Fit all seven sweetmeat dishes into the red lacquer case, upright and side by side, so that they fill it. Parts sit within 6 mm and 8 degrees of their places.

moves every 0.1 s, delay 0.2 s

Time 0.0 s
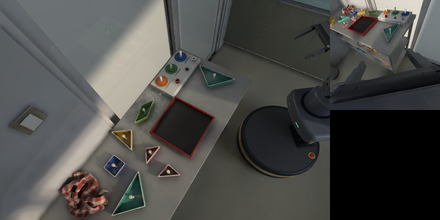C564 R639690413418556491486495599110e669606355

hold
B502502500
B507507500
B515515500
B522523499
B528530499
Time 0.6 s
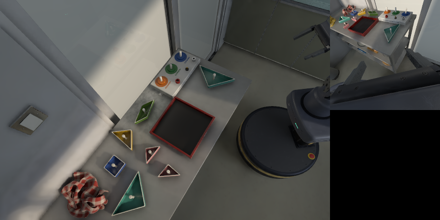C564 R636690411418556491486495599110e666606351

B534535499
B538540499
B542543499
B545547499
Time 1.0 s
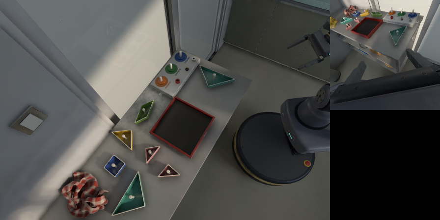C564 R623690395418556491487495599110e653606336

B547548499
B547548499
B545547499
B543545498
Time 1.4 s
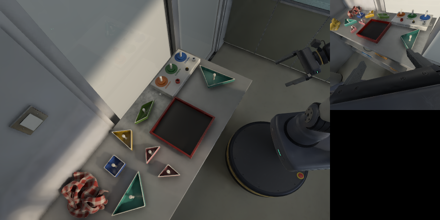C564 R604690373418556492487495599110e634606314

B540541498
R500500501 B536537499
B531533500
B525526500
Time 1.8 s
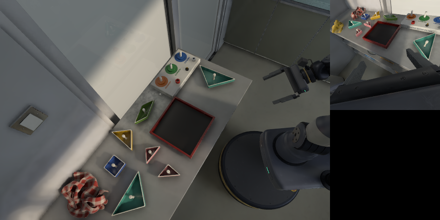C564 R587690354418556492487495599110e617606295

B518519499
B511511499
hold
hold
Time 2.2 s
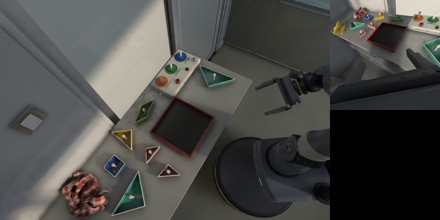C564 R579690344418556492488495599110e609606285

hold
hold
hold
R496504508500503499460
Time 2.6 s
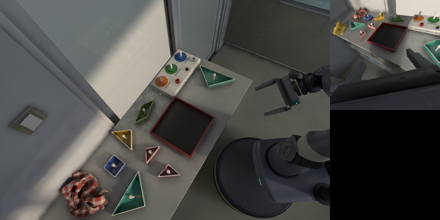C564 R579690345418556492487495599110e609606285

R492508517500507499460
R487513527499512499460
R485516534499515498460
R483519538499517497460
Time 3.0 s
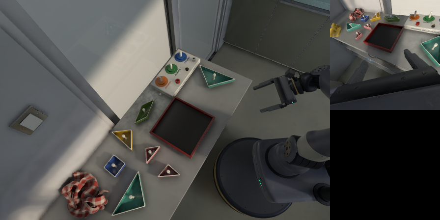C564 R576693351418557500497496600090e611605289

R482519540500518497460
R481520541500519498467
R481520542499519498500
R482520542499519498500
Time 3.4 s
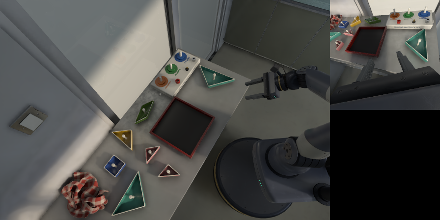C564 R569701369422560520523497597054e611606299

R482520542499519498500
R482520541499519498500
R482519541499519498500
R483519541498519498500
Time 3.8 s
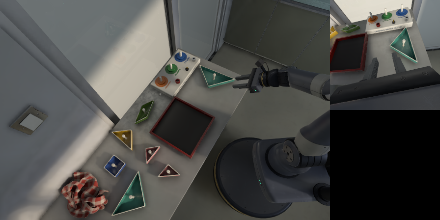C564 R561710387432562539548499588039e608608313

R483519540498518498500
R484518537499516498500
R486515531499514498500
R490510522499511499500
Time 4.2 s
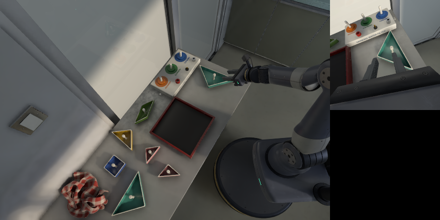C564 R554718404446565552569500572039e601613326

R494506515499507500500
R498502508500504500500
hold
hold
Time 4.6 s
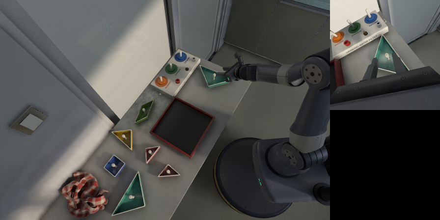C564 R551722412453567557577500564039e596615331

hold
hold
R496507502
R493515505
R490522509
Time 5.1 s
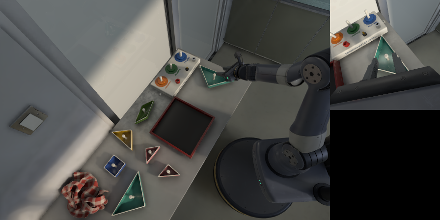C564 R551722412453567558577500563039e596616332

R489525510500499500500
R489526510
R490523509
R493517507
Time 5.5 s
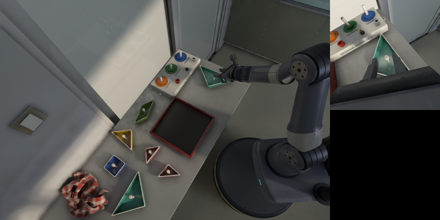C564 R547732416452567557577500564039e591623342

R496511504500500500461
R498505502
R499502501
hold
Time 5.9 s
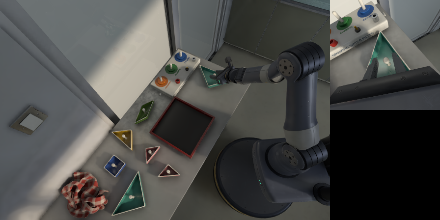C564 R544739419452567557577500564033e588627346

hold
hold
hold
hold
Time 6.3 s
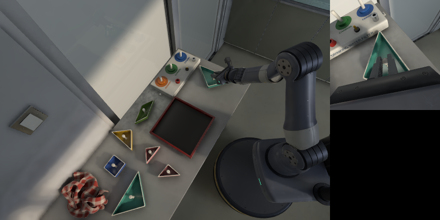C564 R544739419452567557577500564015e588627347

hold
hold
hold
R500499498
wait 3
R500493500
R500486500
R500476500
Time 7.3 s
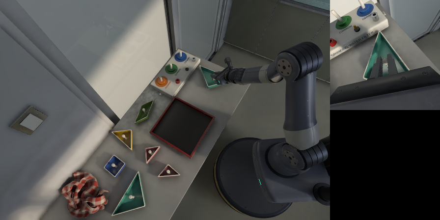C564 R544739419453567557577500564015e588627346

R499469498
R493465492501496501500
R485468484502491501500
R477479477501487500500
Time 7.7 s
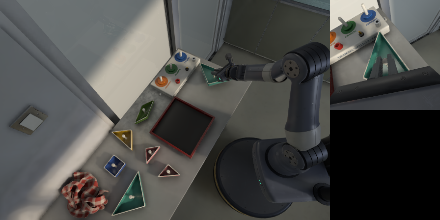C564 R543728418452567557576500565015e591621338

R472489473500483500500
R472496472499481500500
R473498473499482500500
R473499474500482500500
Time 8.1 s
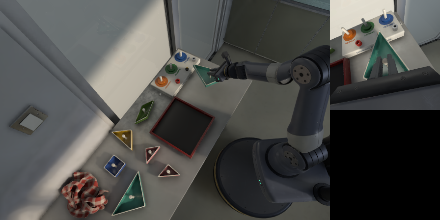C564 R533721408441566546561500579015e591618333

R474499474500482500500
R474499473500482500500
R474499473500482500500
R474499473500481500500
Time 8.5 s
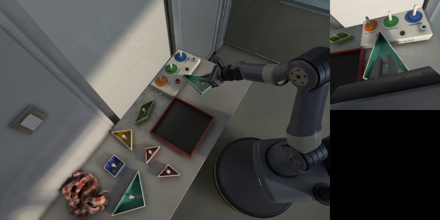C564 R521721397431567528537500593015e588618332

R474499472500481500500
R474499472500482501500
R474499472500482501500
R474498473500482500500
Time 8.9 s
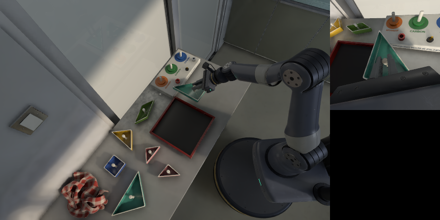C564 R509721385427568507510500600015e583620333

R474499473500482500500
R475499473500482501500
R475499473500482501500
R474498473500482500500
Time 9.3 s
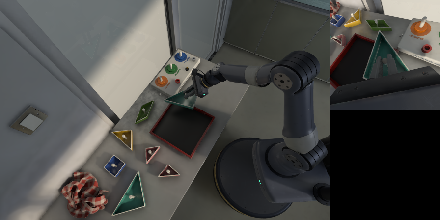C564 R497721373427568487482500598015e576624334

R474499472500482500500
R473500470500482501500
R474503471500483501500
R479511475500486501500
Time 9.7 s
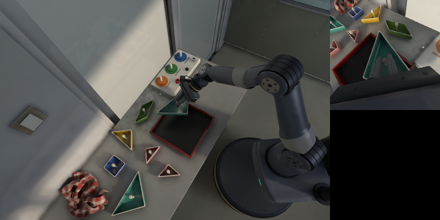C564 R485721362434568468456500590015e568628334

R484518481500489501500
R492517490500494500500
R498511497
R502505499
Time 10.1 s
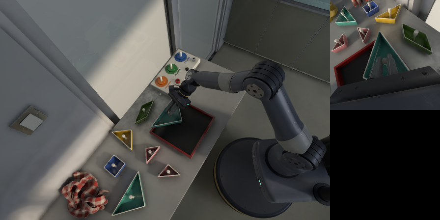C564 R476727352441567455439499579015e560635336

R502501500
hold
hold
hold
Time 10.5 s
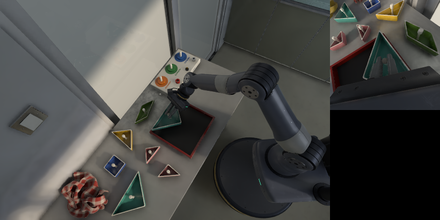C564 R476730352441567455439499579015e559636336

hold
hold
R501498500
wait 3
R502498500
R504498499
R504499499
hold
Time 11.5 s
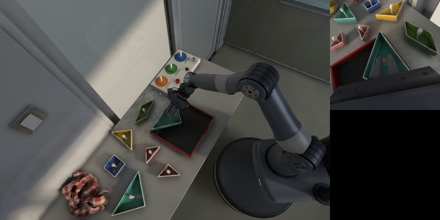C564 R477729352441567455439499579015e560636336

R501501500
R501503500
R501504500
R501504500
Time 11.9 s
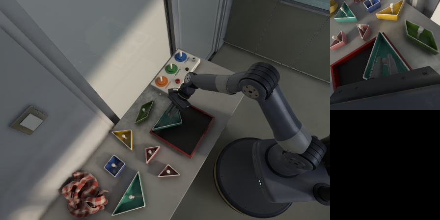C564 R477730352441567455439499579015e559636336

R501504500
R501504500
R500504500
R499504501
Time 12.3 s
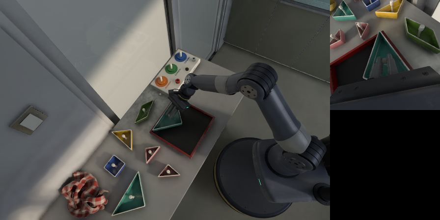C564 R477733352441567455439499579015e559637337

R498503501
R499503501
R500503500
R501503500
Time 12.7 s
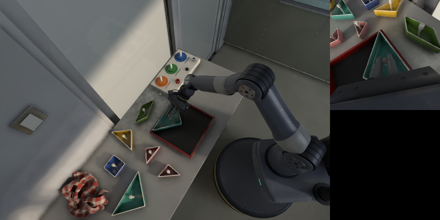C564 R476735352441567455439499579015e557639338

hold
R501500500
hold
hold
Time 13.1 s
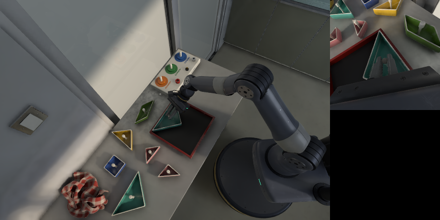C564 R476736353441567455439499579015e557640338

hold
R501499499501500500512
hold
hold
hold
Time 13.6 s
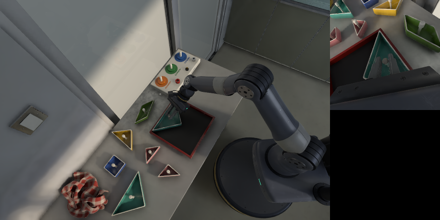C564 R476736352441568456439499579027e557639338

R501496500
R501490501
R499484495499502500511
R494480483499505500500
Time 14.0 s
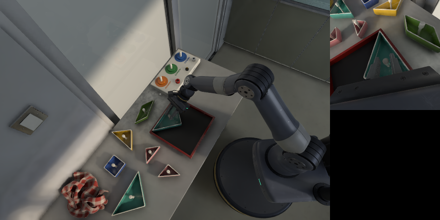C564 R476735353441568456439499579027e558639338

R488483470499509499500
R484491461499513499500
R482498456499516499500
R482500455500517499500
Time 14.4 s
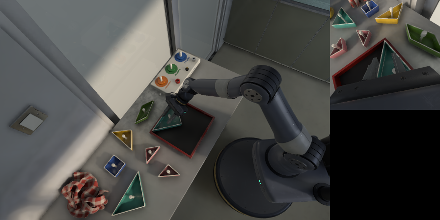C564 R471728341437568462450501586038e559632328

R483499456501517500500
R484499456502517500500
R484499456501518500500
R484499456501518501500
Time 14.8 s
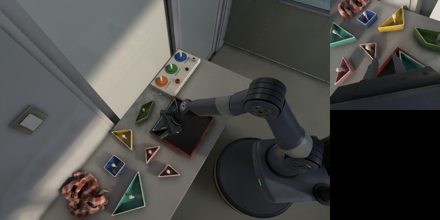C564 R463729322430568480473501596038e557627313

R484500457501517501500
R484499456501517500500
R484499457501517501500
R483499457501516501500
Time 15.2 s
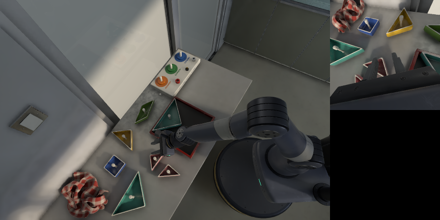C564 R455729302427568500500500600038e553626297

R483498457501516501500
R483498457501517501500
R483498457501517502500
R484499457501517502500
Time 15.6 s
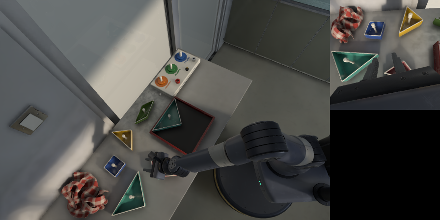C564 R447728283428567519525499597038e549631281

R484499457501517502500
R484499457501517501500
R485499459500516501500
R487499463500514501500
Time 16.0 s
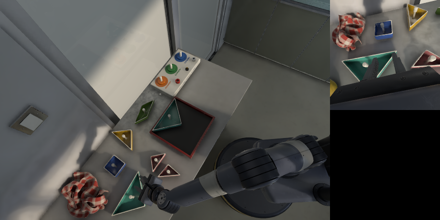C564 R439728264435566538549499587038e542642266

R491498473500510501500
R495498482500507501500
R497498491
R499499497500501501500
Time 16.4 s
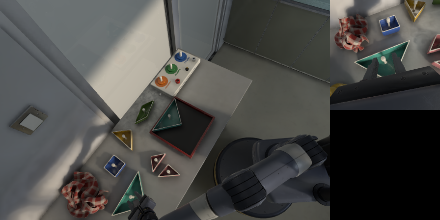C564 R434728251441565548563499578038e538655256

hold
hold
hold
hold
R501499502
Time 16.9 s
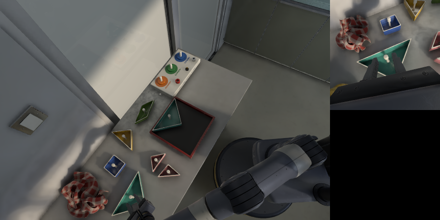C564 R434728250441565548564500577038e538656255

R501499503
hold
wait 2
R496505503
R492513505
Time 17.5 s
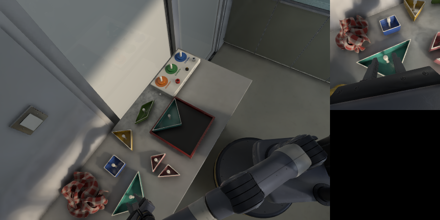C564 R434728251441565548564500577038e538656256

R490519506
R491519507
R493516507499500500500
R495510505499500500462
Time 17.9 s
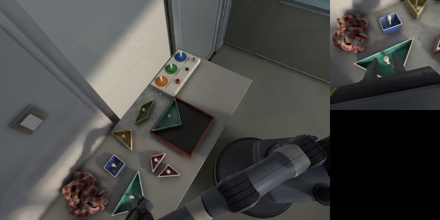C564 R430735252441565548564500577038e534663256

R498505503
hold
hold
hold
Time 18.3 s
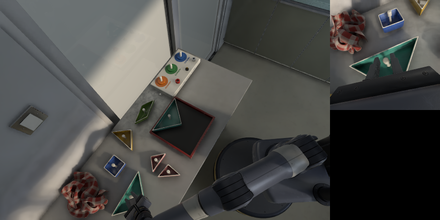C564 R428739254442565548564500577020e533666257

hold
hold
R501499500
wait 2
R501491500
R501482501500499500500
R504470506500497500500
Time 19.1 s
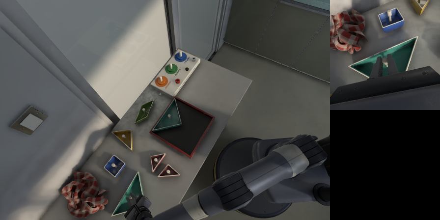C564 R428739254442565548564500577015e533665257

R509463513500494500500
R514466522500489500500
R519476530500485500500
R522486532500482500500
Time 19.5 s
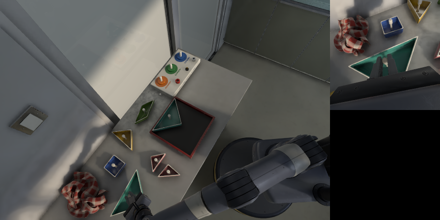C564 R431726257438565544558500582015e539650262

R523492531500482499500
R523497531500483499500
R523499530500483500500
R524499529500482500500
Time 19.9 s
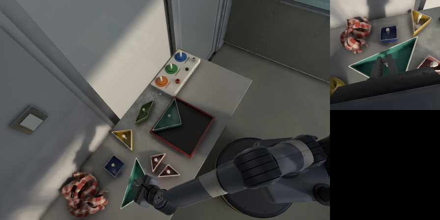C564 R440721270429566526534500594015e548633275

R523499528500482500500
R522499529500482500500
R522499529500483500500
R523498529500482500500
